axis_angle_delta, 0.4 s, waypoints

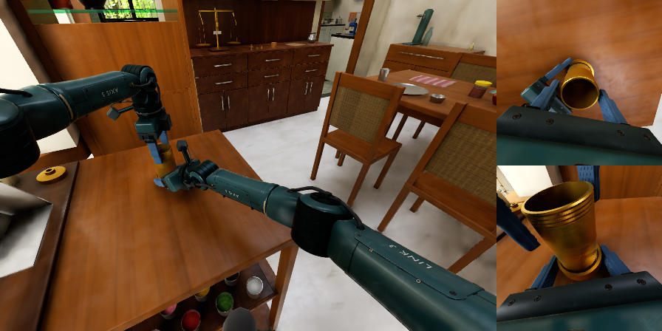R 636 237 15, 57 69 -44, 78 -63 1, 76. L 639 238 101, 1 0 -100, 100 3 1, 72. Base. Camera 116 -3 443, 79 -3 -61, -3 -100 0

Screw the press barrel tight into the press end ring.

right position: 0.0 0.0 0.0; rotation: 0.66 0.75 -0.03 0.1; gripper: 6.6
left position: 0.0 0.1 -0.1; rotation: 0.00 0.24 0.97 2.2; gripper: 3.2
base: 0.0 0.0 0.0
